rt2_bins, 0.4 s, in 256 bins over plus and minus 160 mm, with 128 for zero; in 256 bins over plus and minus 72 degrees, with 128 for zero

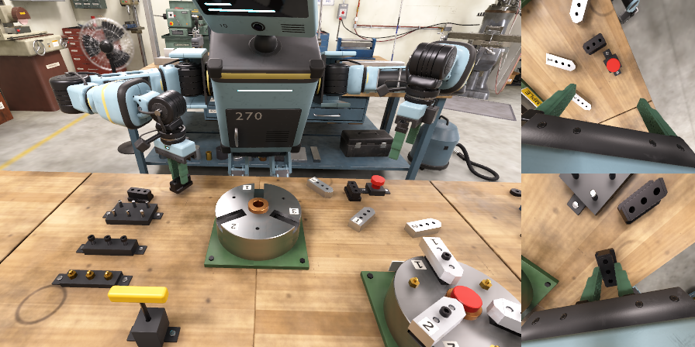R 365 -254 52, 0 -1 -100, -57 -82 1, 24. L 411 347 170, -1 0 -100, -70 72 1, 110. Base. Camera 1016 -58 480, -84 5 -54, 5 100 2

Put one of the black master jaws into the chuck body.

0 135 176 163 128 128 143 255 128 128 128 128 128 128 0 128 128 128
